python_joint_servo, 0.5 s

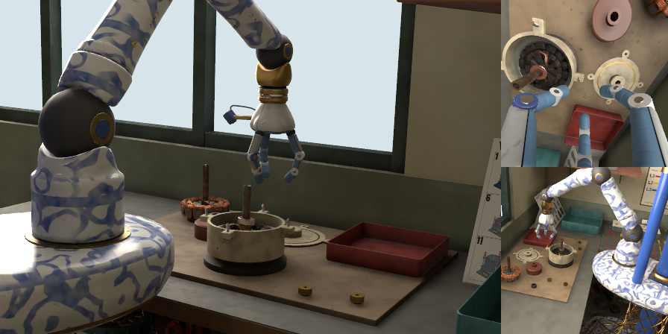R joints -19 32 -6 94 4 54 2, 541 125 173, 1 0 -100, 99 16 1, 54, tips 0 -35 147, 30 17 147, -30 18 147. Torso joints 558. Base. Camera -406 -1039 473, 60 78 -19, 80 -60 3
arm.servo_j([-0.332, 0.562, -0.105, 1.633, 0.065, 0.939, 0.041])
arm.gripper.move(0.054)
arm.move_thumb(0.000, -0.035, 0.147)
arm.move_index(0.030, 0.017, 0.147)
arm.move_middle(-0.030, 0.018, 0.147)
torso.move(0.558)
base.move(0.000, 0.000, 0.000)

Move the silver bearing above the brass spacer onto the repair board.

arm.servo_j([-0.318, 0.300, -0.115, 1.955, 0.040, 0.887, 0.008])
